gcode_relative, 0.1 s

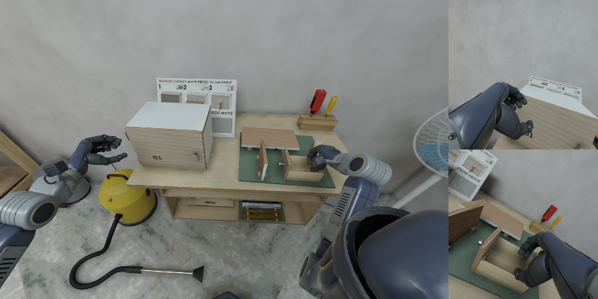R 415 -508 102, 30 -1 -95, 85 -45 28, 28, tips 15 25 124, 24 68 125, 6 68 125, -10 40 66, -21 39 60. L 590 146 237, 44 -77 -47, -88 -25 -42, 36, tips 15 -21 124, 21 -72 125, 4 -72 125, -12 -73 122, -27 -75 109. Base. Head -20 43. Camera 111 -29 598, 69 -25 -68, -34 -94 0

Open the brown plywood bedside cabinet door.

T1 G91 G1 X-2.1 Y3.0 Z-1.2 A0.0 B0.0 C0.0 S27.9
